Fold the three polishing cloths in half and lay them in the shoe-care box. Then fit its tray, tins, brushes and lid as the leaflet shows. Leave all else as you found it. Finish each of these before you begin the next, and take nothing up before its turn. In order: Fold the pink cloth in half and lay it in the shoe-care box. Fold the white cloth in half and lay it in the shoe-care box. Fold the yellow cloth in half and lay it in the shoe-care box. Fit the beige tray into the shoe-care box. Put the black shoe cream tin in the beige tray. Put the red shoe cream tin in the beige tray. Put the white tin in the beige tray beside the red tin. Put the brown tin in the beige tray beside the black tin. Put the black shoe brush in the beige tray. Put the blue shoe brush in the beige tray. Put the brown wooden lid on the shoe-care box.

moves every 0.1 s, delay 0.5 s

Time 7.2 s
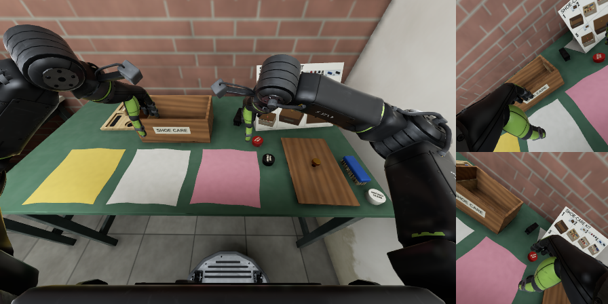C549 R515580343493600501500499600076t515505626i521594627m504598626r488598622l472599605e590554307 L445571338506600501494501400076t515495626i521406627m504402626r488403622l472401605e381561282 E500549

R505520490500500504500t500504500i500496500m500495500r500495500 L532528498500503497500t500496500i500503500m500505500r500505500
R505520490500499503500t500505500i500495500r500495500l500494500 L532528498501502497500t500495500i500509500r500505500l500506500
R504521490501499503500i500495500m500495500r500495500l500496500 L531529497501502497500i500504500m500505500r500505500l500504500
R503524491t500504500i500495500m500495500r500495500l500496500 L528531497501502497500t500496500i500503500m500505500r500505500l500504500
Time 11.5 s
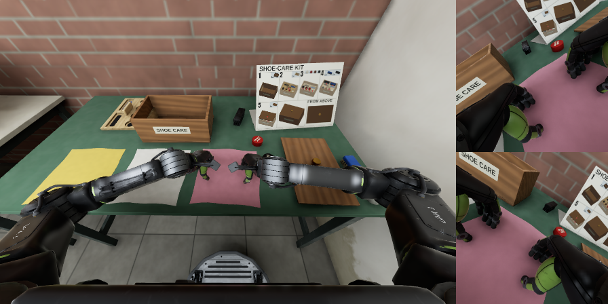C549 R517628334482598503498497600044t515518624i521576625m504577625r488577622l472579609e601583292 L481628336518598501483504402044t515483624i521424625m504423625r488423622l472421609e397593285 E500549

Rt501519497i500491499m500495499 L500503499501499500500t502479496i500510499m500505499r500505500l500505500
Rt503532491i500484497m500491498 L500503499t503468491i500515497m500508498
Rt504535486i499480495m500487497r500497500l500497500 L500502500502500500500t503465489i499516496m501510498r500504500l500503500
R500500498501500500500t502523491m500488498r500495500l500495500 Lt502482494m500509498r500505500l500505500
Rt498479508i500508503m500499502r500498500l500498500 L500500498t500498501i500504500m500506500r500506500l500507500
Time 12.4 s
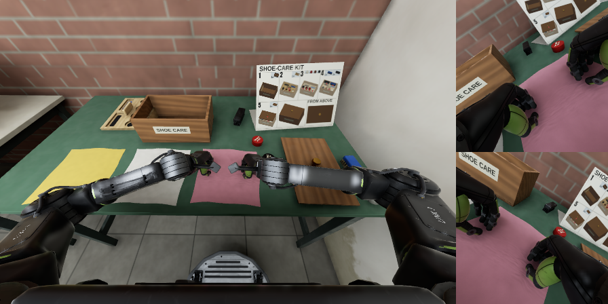C549 R517629334482598504498496600002t517547617i521560623m504568624r488570621l472573609e601583292 L481629336518598504484507402004t517455617i521439622m504431624r488430621l472427609e396594284 E500549

Rt500507499i500496499m500499500r500495500l501496500 Lt500495499i500503499m500502499r500504500l500504500
Rt501518494i499491497m500496498l501495500 Lt501484495i500509497m500505498r500504500
Rt503528489i499487495m500492497r500496500l500496500 Lt503473488i499514495m500508497r500503500l500503500
R500500499501501500500t502520492i500490497m500494498 L500501499501500500500t504472486i499515495m500508497
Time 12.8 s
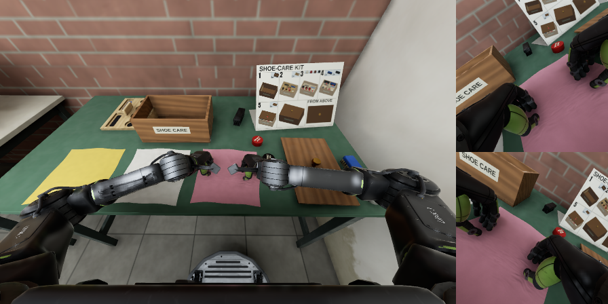C549 R517629334482598505497494600019t516532624i521567625m504565625r488567622l472569609e601583292 L481629336518598505483508402015t516465623i521435625m504435624r488432622l472432609e396594284 E500549

Rt503518490i500489496m500494498l500498500 Lt503480489i499512496m500507498r500503500l500502500
Rt503516492i500488496m500496499r500497499l500498500 Lt503485492i500513495r500503500l500502500
R500501498500500500500t503516491i499486495m500495499r500496499l500498500 Li500514495r500504500l500503500
Rt503514493r500495499l500498500 L500501498500500500500t503487493m500503500r500505499l500503500
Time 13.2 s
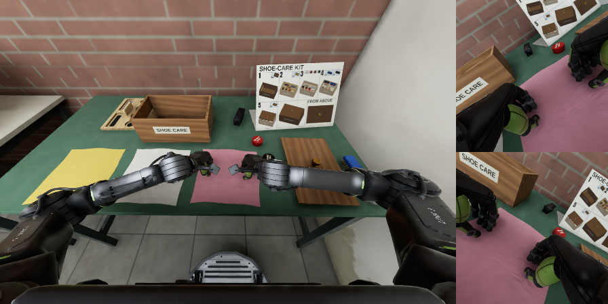C549 R517629334482598506498493600009t516538623i521561624m504564625r488562622l473564609e602584292 L481628336519598506484509402009t516461622i521438624m504437624r488437622l472436609e396594283 E500549

R500500498500500500500t503516491i499484494m500495499r500495500l500497500 Lt503485492i499515494m500504499r500505499
Rt504519489i499482493m500495498r500495500 Lt504482490i499517494m501505499r500507497l500502500
Rt504520488m501494498r500495500l500498500 Lt504481489i498518493m501505498l500502500
Rt504520488i498482492m501495498r500495499l500498500
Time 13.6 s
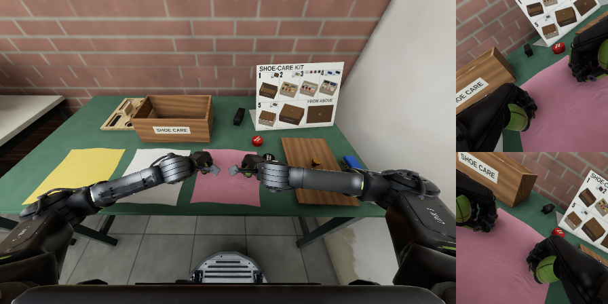C549 R517629334482598507498492600000t516552618i521558624m504556622r488561622l472561609e601584292 L482628336519598507484510402000t516447617i520441624m504444622r488438622l472438609e396595283 E500549

Ri497481492m501495498 Lt504481488i498519492m500506498l500502500
Rm500495498r500495499
Rt504519488m500494498l501499500 Lt499511507i502503501m500500503r500501502l500506500
Ri499480491 Li500503501m500501503
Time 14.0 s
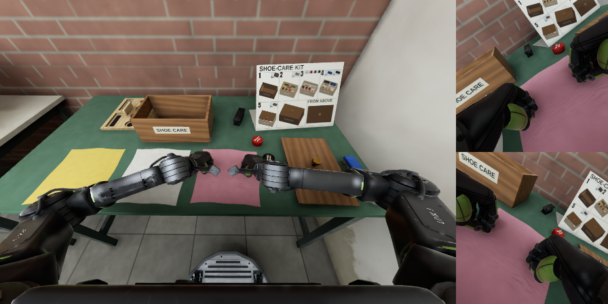C549 R517628334482598508498492600000t516553618i522557624m504554622r488559622l472558609e601584292 L482629336519598507484511402000t516446618i522442624m504446622r488441622l472441609e396595283 E500549

Rt505520487i500479491l500499500 L500500499t499509505i500505500m500501502r500502502l501506500
R500499498r500496499l500499500 L500499499t499503502i499508499m500498501r500504500
R500496498t504520487m500494497 L500497499i500508499r500505500
R500493499 L500493499i500508499r500505500
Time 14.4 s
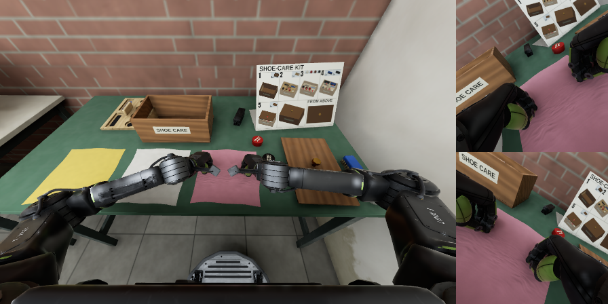C549 R517628334482598508498492600000t515554618i521558625m505553623r487557622l472556609e601584292 L482629336519598507484510402000t516446618i521441625m504446623r488446619l472444609e396595283 E500549

R500489500t505521487i502478490m501494497 L500490499t500498500i500508498r500504500
R501488500t501489506i503495500m501499502r500495500l500495500 L500489499500500500500t502487495i498510496m500504498
R501489499t501490506 L500489500499500500500t504471486i497517492m500509496
R500492499t500490506i502494500m500498502r501499500l500499500 L501491500t505469483i498519491m500509496r500496500l500498500
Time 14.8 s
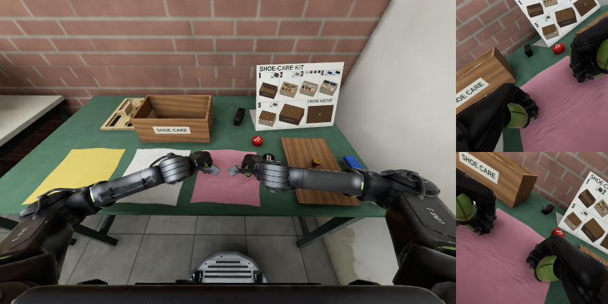C549 R517628334482598508498492600000t515554618i519558625m504552623r487555622l472555609e601584292 L482628336519598507484510402000t515455624i521444626m504447625r488448622l472450610e396595283 E500549

R500494500501500500500t500493503i500492499m500501500 L501494500t506467479i497522489m501510495l500496500
Rt501508496i499487495m500496498l500503500 L500497499t506473482i496518491
Rt504523487i498479490m501492495r500501500 Lt507472482i498519490
Rt505531480i498475487m501489494 Lt508472482i498519490
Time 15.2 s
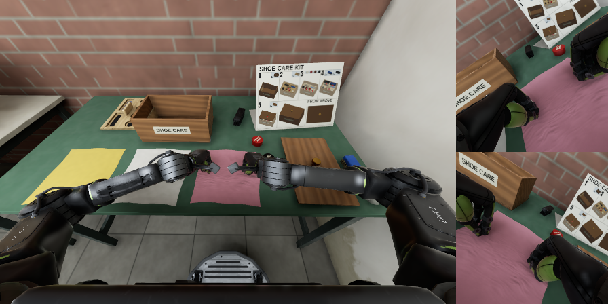C549 R517625334482598507498492600000t515554619i519559626m504552624r487551622l472553610e602582292 L481625336519598507484510402000t514456625i522448626m504446625r488453622l473451609e396593284 E500549

Rt505529482i496477489 L500499499
R500499499t504523485i495484492 Lt507472481
R500496499i497483492 L500496499
R500493499m501491495 L500492499
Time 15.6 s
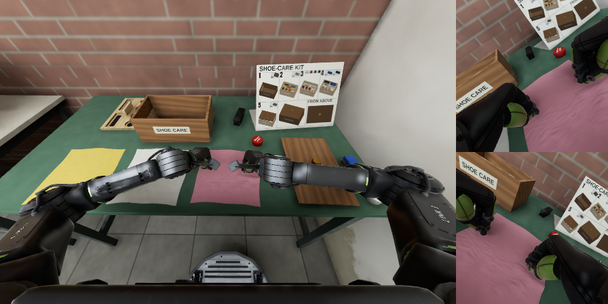C549 R517623334482598508498492600000t515550622i521556627m504550625r488550622l472552609e602581293 L482623336519598506484509402000t513447621i521451625m504446625r488449622l473448609e396593285 E500549

R500489499i498482491 L500489499
R500487499 L500487499
R500486499t507520487i498483491m503492496 L501485499t507472482
R500486499t507521486 L501485499e500492506
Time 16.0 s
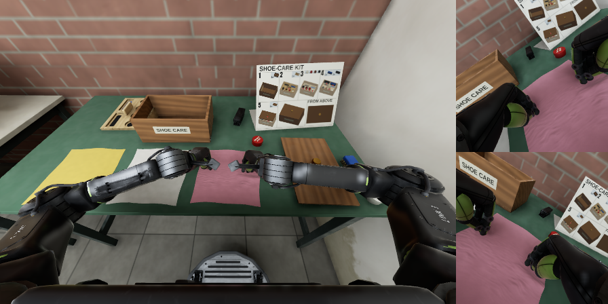C549 R517623334482598508498491600000t514558618i522550624m504549624r488551622l472553609e602581293 L481623336519598506484509402000t513447621i521452624m504446625r488449622l473447609e396592285 E500549

R500486499 L500486499e499491506
R500486499m501491495 L499486500
R500487499 L500487499
R500488499 L500488499
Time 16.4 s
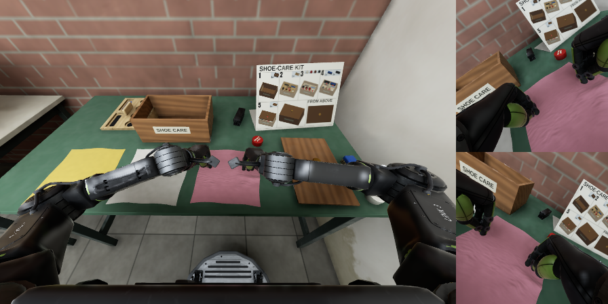C549 R517619334482598508498491600000t513558618i521549624m502548624r488550622l472553609e602580294 L481619336519598506484509402000t513447621i521452624m504446625r488449622l473447610e396591286 E500549

R500491500 L500491499
R500494499 L500493499
R500496499
hold
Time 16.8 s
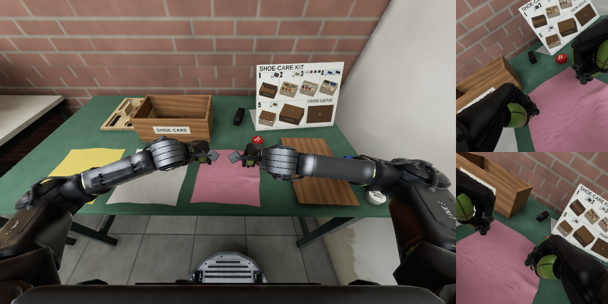C549 R517613334482598508498491600000t515558618i523549624m505549624r488550622l472553609e602577295 L481613336519598506484509402000t513447621i521452624m504446625r488449622l473447610e396588289 E500549

hold
hold
hold
R500504499499500500500t503520486 L500503499
